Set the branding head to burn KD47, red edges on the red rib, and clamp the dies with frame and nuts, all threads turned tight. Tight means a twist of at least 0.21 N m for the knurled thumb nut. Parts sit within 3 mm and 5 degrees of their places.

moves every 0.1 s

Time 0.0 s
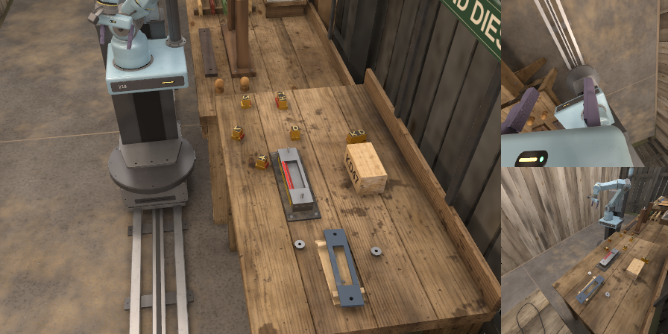C543 R386700607479595476402479503072e444652685

hold
B501500500
B505500500
B510500500
B515499500
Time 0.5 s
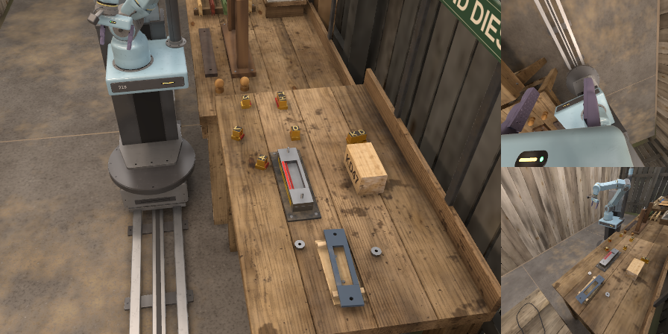C543 R386700605479595476402479503072e445652683

B520499500
B525500500
B530499500
B534499500
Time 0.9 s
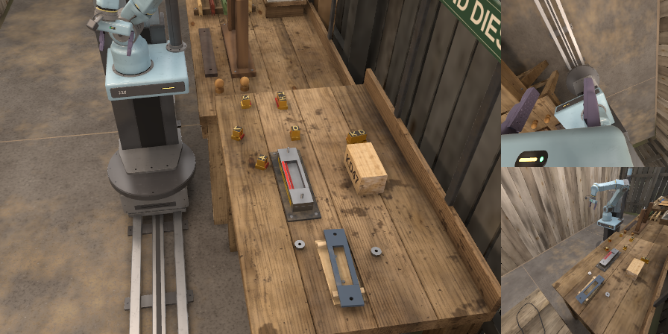C543 R387700595479595476402479503072e446652672

B538499500
B542499500
B546499500
B550498500
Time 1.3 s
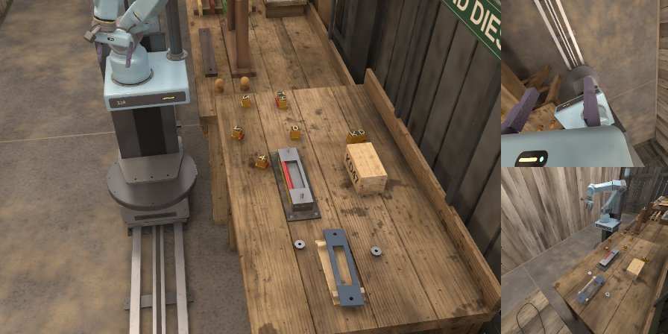C543 R389700580479595476402479503072e448652655

B554498500
B558499500
B560499500
B563498500
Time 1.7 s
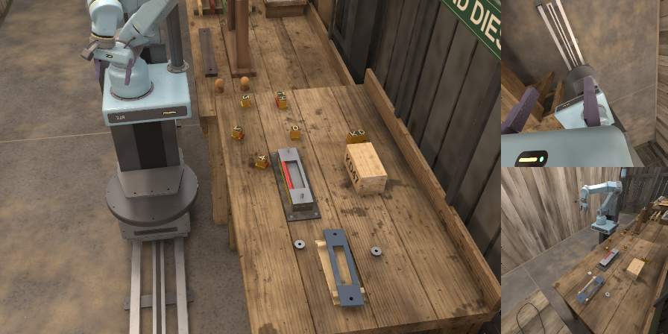C543 R393700553479595476402479503072e452652630

B564498500
B567498500
B568498500
B572498500
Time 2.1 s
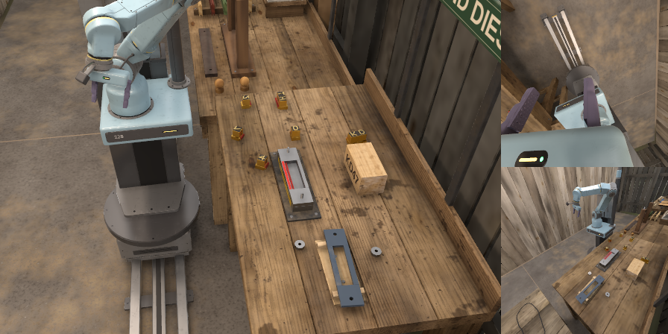C543 R397700525479595476402479503072e455652602

B572498500
B571498500
B572498500
B574498500
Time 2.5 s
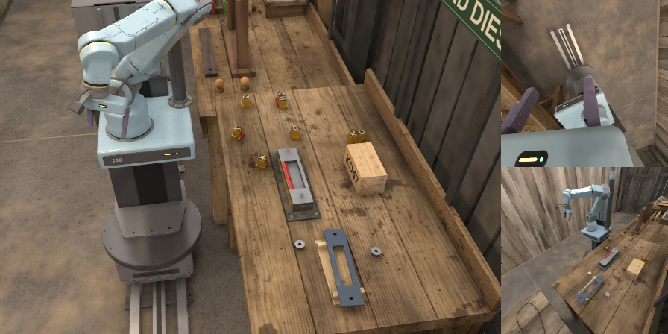C543 R401700493479595476402479503072e460652570

B572498500
B572498501
B572498501
B570497500
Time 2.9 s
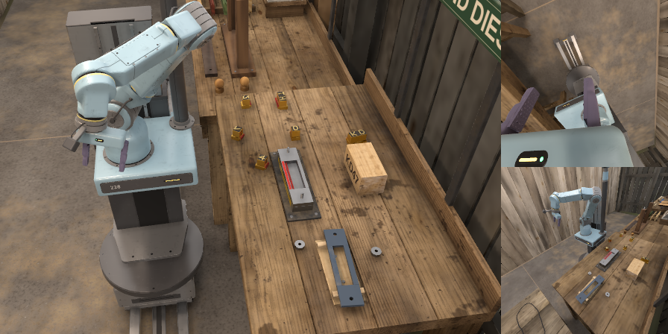C543 R405700462479595476402479503072e464652540

B569497500
B567499500
B563499500
B561497500
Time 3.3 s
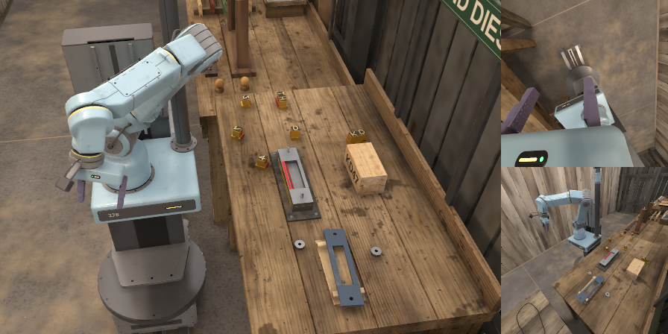C543 R409700433479595476402479503072e468652511

B559498500
B556499500
B553498500
B550498500
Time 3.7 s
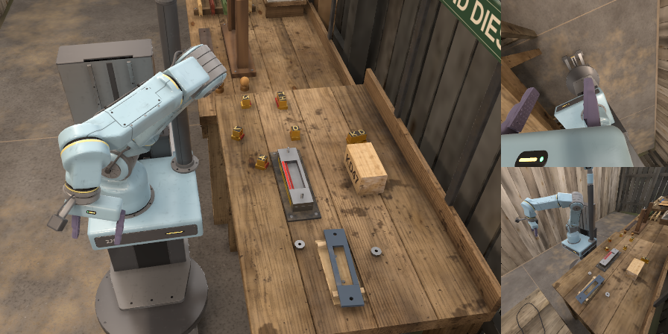C543 R412700409479595476402479503072e471652486

B546499500
B542499500
B537499500
B532499500
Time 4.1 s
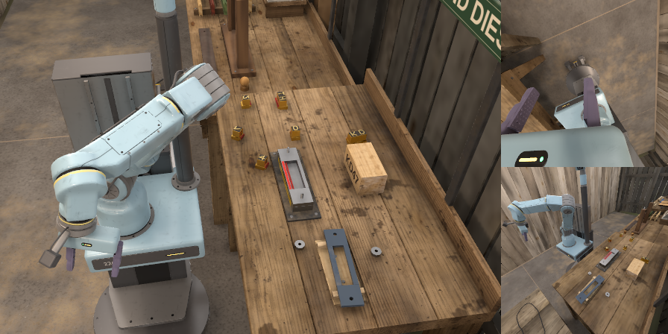C543 R415700390479595476402479503072e473652468

B528499500
B524499500
B519499500
B514500500
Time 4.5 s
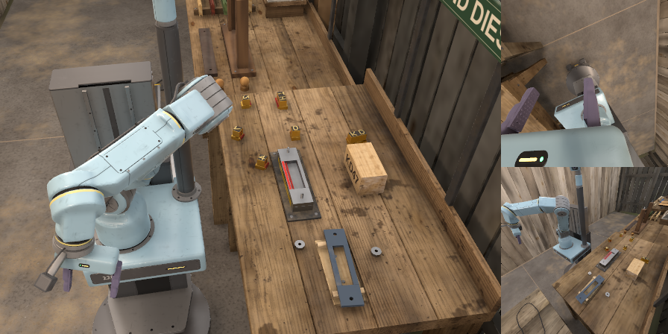C543 R416700380479595476402479503072e474652457

B509500500
hold
B501500502
B500500508
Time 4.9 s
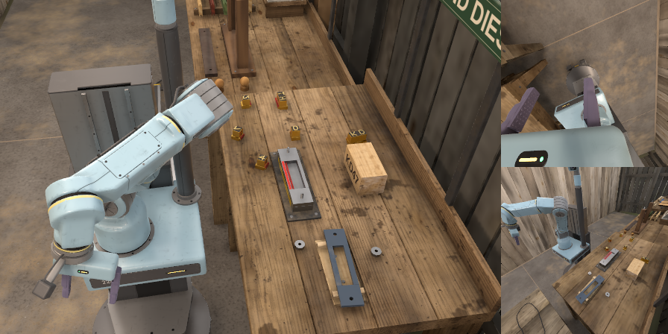C543 R416700378479595476402479503072e475652455

B500500515
B500500521
B500500527
B500500534
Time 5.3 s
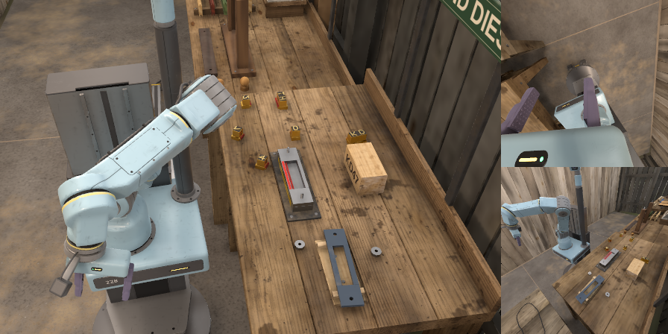C543 R423700378480595475402479497072e477652459

B500500540
B500500546
B500500550
B500500555
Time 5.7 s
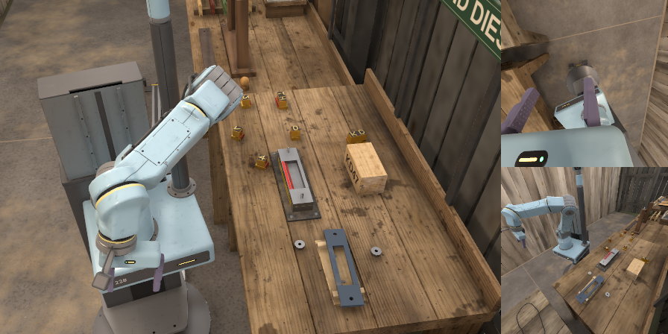C543 R438700381484595473404479484072e480652469

B500500560
B500500564
B500500570
B500500573
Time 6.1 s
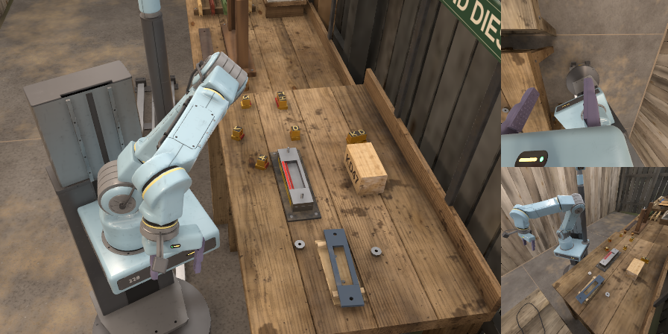C543 R458700389489595470408479466072e483652483

B500500577
B500500578
B500500581
B500500584
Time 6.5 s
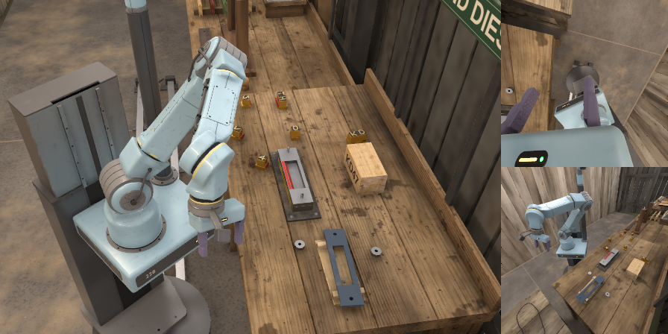C543 R480700403496595468419479445072e482652500

B500500585
B500500585
B500500587
B500500585
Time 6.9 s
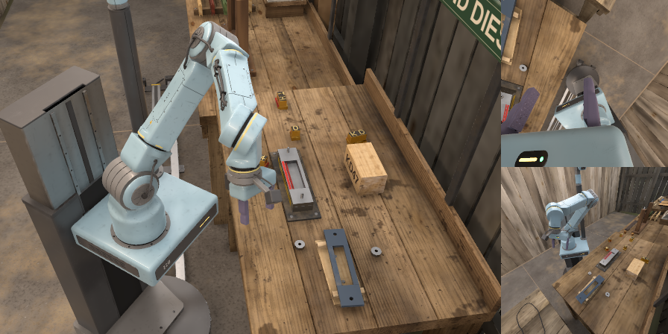C543 R499700424505595468436479426072e476652519

B500500583
B500500584
B500500583
B500500581
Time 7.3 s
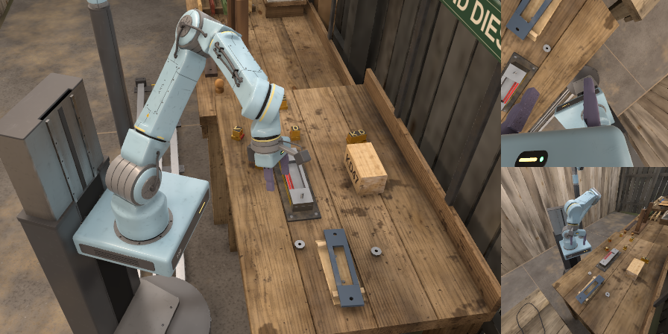C543 R513700449512595471456479413072e467652534

B500500576
B500500575
B500500571
B500500567
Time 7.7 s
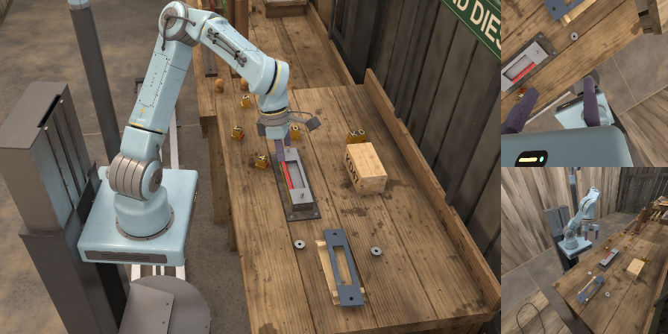C543 R519700473519595474477479405072e455652546

B500500562
B500500556
B500500550
B500500547
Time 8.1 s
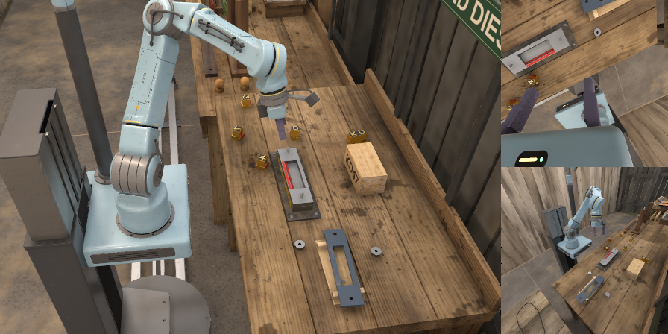C543 R520700492523595478494479403072e444652553

B500500541
B500500535
B500500528
B500500523
